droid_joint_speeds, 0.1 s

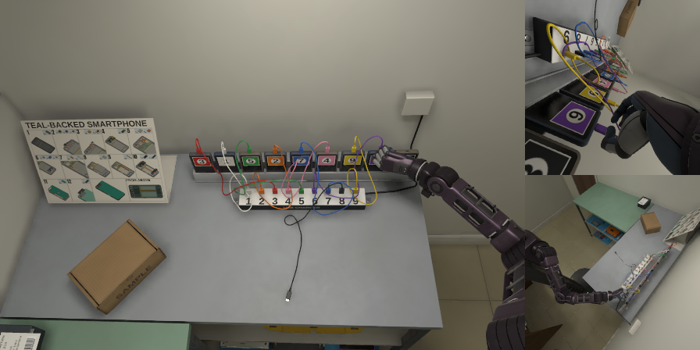R joints -47 37 72 88 70 -22 -87, 163 -745 174, 9 -93 -35, 99 6 10, 1, tips 15 30 88, 16 49 88, 5 36 61, -8 34 55, -18 33 50. Torso joints 725. Base. Camera 478 -51 1240, 4 -52 -85, -99 7 -8

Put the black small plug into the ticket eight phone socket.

[0.12, -0.30, 0.31, 1.06, -0.68, -1.35, 1.43, 0.91, -0.006, -0.073, 0.037, -0.014, 0.067, 0.041, 0.000, 0.000, 0.000, 0.001, 0.001, 0.015, -0.005, -0.003, 0.015, -0.006, 0.000, 0.000, 0.00]
